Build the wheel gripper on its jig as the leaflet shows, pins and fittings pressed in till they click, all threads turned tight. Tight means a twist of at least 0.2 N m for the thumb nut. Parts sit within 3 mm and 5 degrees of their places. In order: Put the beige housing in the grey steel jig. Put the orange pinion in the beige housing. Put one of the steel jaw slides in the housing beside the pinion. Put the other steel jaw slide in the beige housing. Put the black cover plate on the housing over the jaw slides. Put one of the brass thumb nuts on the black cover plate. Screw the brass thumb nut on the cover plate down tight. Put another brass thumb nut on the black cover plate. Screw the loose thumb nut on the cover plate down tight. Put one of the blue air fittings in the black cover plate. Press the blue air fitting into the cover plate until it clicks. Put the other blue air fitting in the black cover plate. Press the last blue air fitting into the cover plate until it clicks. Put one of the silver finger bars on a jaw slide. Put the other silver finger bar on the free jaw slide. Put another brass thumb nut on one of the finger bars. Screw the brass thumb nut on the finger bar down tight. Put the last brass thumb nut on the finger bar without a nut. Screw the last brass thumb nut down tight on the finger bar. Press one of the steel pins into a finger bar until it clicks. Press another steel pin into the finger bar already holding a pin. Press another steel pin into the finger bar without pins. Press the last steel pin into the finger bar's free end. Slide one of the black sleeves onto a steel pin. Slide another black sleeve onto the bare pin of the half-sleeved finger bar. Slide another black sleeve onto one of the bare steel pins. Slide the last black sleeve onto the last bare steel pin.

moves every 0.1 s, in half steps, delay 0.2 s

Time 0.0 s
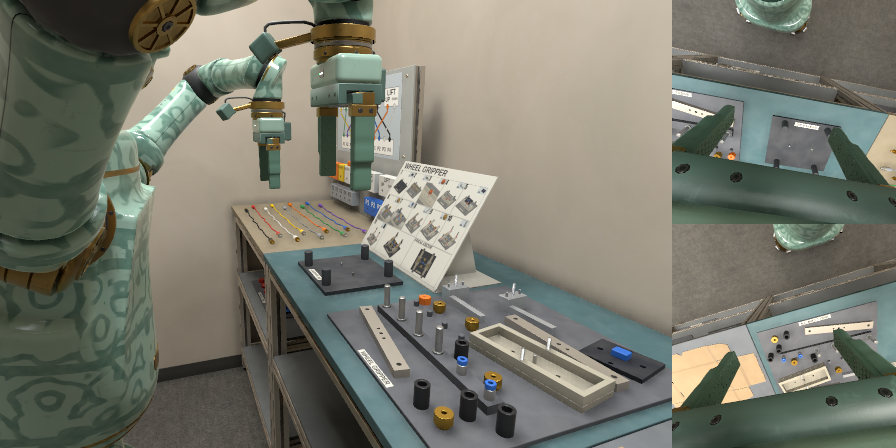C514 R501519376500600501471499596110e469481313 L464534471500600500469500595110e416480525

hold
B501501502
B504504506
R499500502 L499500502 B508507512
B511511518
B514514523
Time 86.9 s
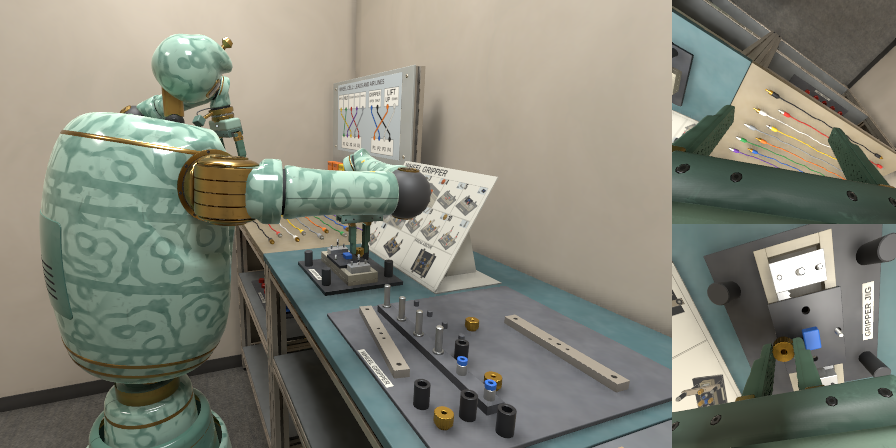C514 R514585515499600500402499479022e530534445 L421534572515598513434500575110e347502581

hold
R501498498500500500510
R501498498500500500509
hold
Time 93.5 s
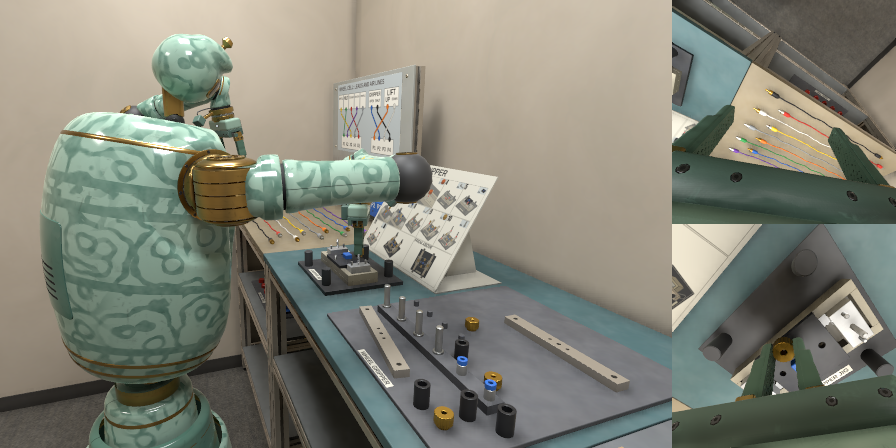C514 R514585515499600500466500406022e530528445 L421534572515598513434500575110e347502581

R500498500500606500500
R500498500500604500500
R500498500500578500500
R500498500500536500500
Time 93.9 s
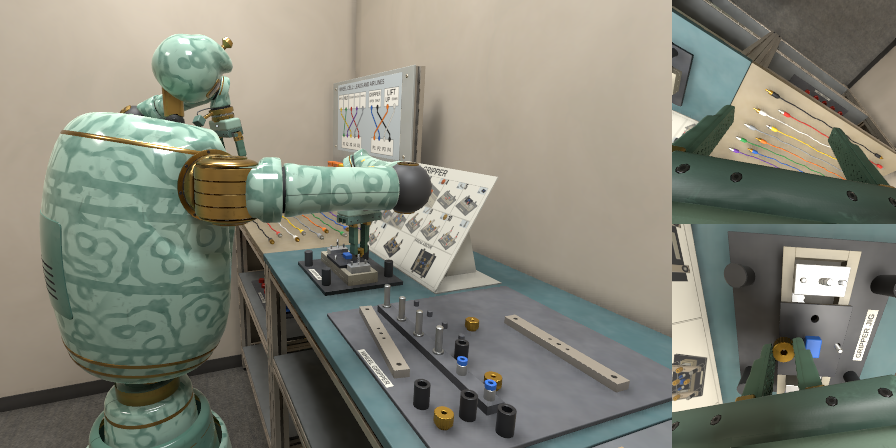C514 R514585515500600500409499458022e530533445 L421534572515598513434500575110e347502581

hold
hold
R500498500500500500510
R500498500500500500509
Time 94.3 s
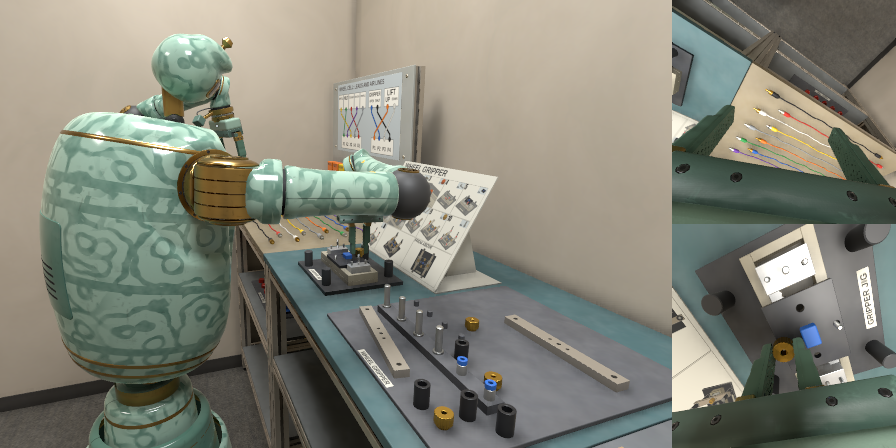C514 R514585515500600500402499482022e530534445 L421534572515598513434500575110e347502581

hold
hold
R494498498500488500500
R494498498500452500500
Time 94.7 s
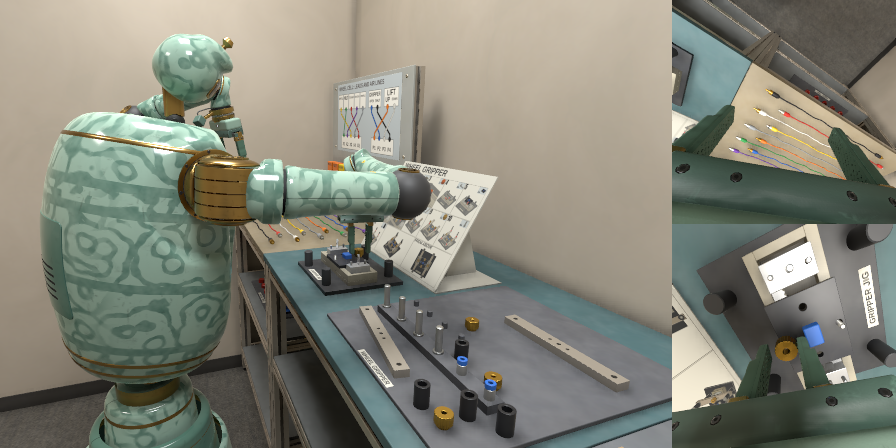C514 R514585515500600500402500482031e530534445 L422534572515598513434500575110e347502581

R497498497498414499500
R497500495497396501500
R498500493497392501500
R501502492500392500500
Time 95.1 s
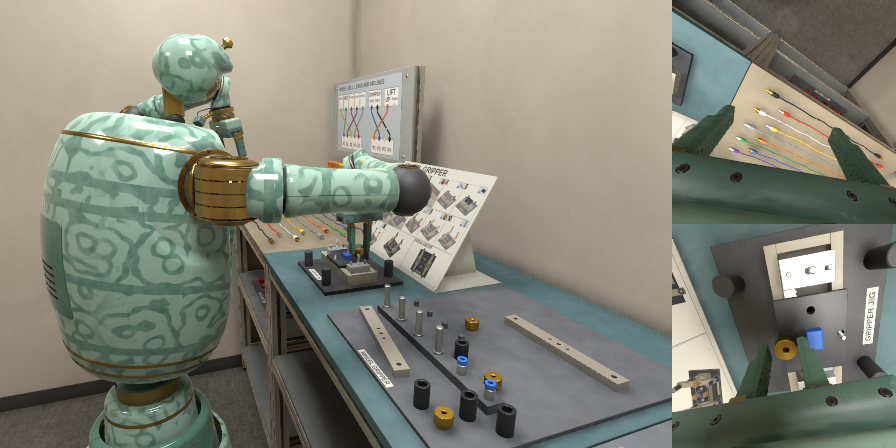C514 R514585516500600500418500443031e530530445 L421534573515598513434500575110e347502581

R501502496500394500500
R501502498498394499500
R500500500500394500500
R500498500500394500500
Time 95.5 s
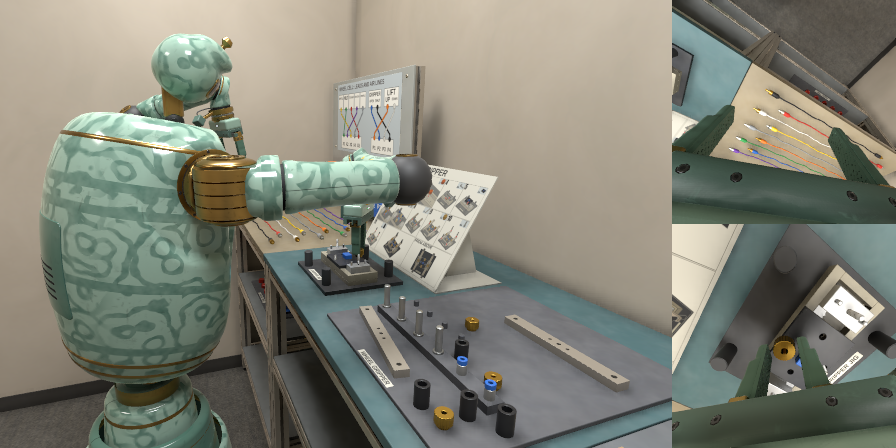C514 R514585515500600500483500401031e530525445 L421534572515598513434500575110e347502581

R501498498500396500500
R498498499500396500500
R498498499500394500500
R500500500500394500500
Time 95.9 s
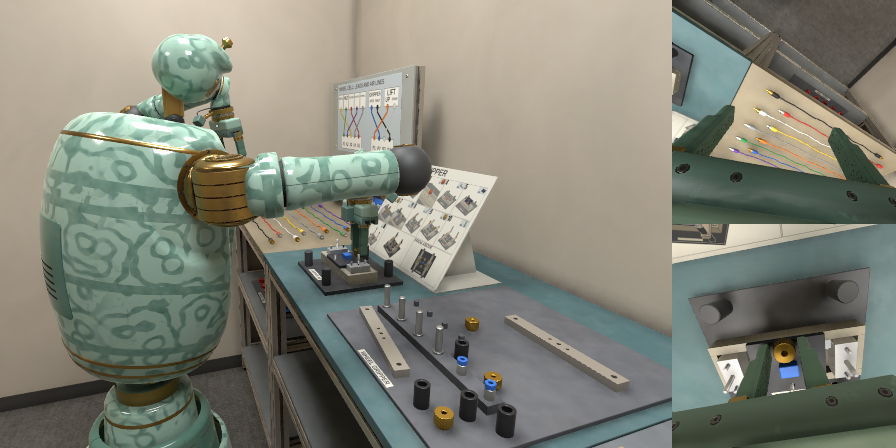C514 R514585515500600499557500418031e529521445 L421534572515598513434500575110e347502581

R500498500500396500500
R501498498500396500500
R499498496499394502500
R496500492499394502500
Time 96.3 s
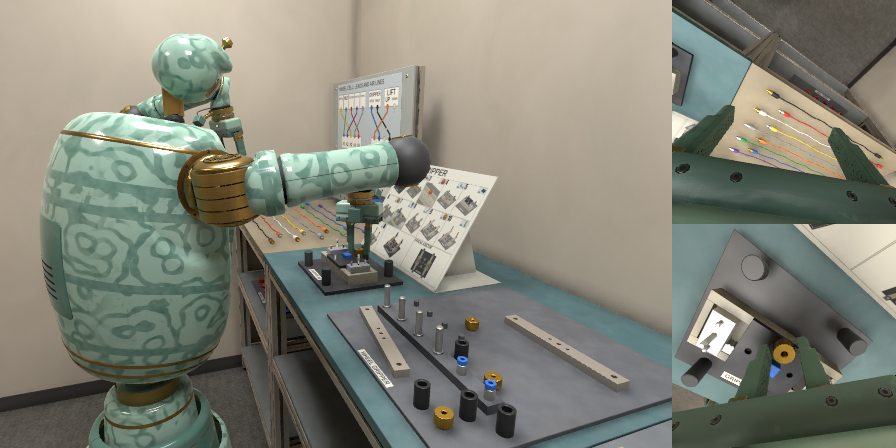C514 R514585516500600500599500483031e529518446 L421534572515598513434500575110e347502581

R496500492498396499500
R497500495498394499500
R497500495497394501500
R502502488497394501500
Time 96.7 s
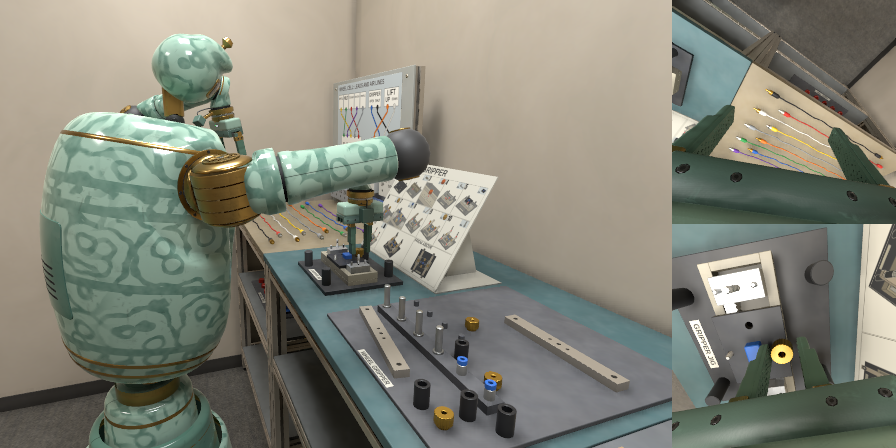C514 R514585516500600501582499557031e528515446 L421534572515598513434500575110e347502581

R502502492500394500500
R501502498498394499500
R499500502500404500500
R500498500500442500500
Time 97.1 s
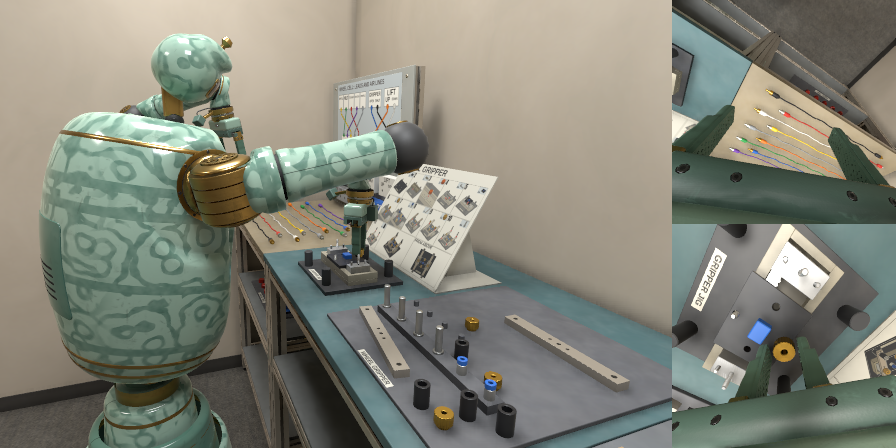C514 R514585515500600500517500598031e528512446 L422534572515598513434500575110e347502581

R501498498500480500500
hold
hold
R498498499500500500469
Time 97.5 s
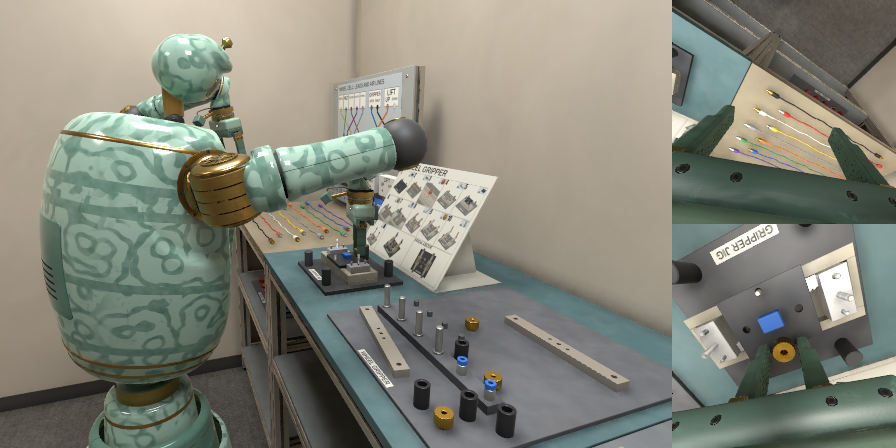C514 R514585515500600500481500598031e527512446 L421534572515598513434500575110e347502581

hold
hold
hold
R498500499500510500500
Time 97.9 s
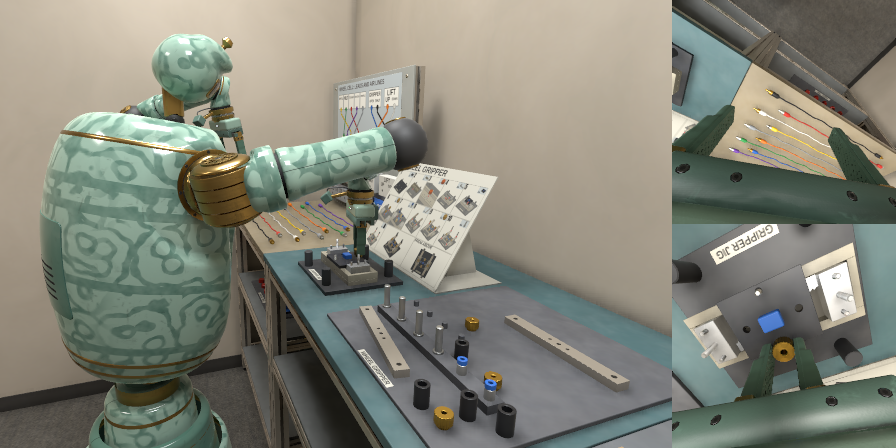C514 R514585515500600500481500598024e527512446 L421534572515598513434500575110e347502581

R498500499500548500500
R498500499500586500500
R498500499500604500500
R498500499500606500500
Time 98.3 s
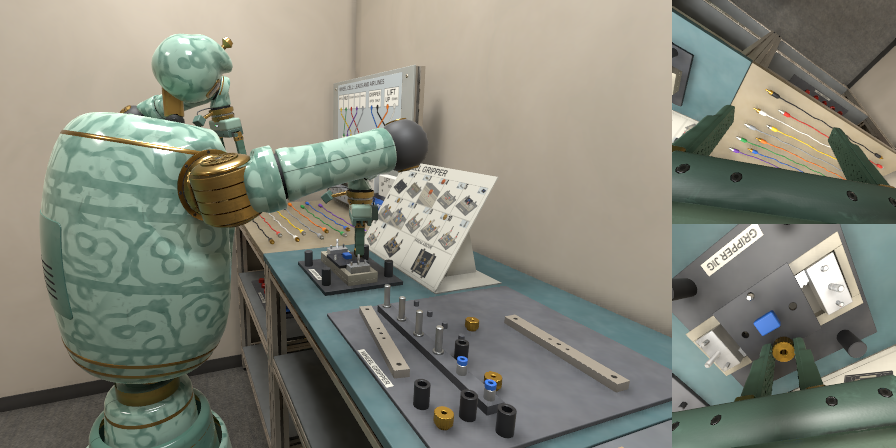C514 R514585515500600500515500599024e528513446 L421534572515598513434500575110e347502581

R498498499500604500500
R499498502501604498500
R499498502501606498500
R499498502500606500500
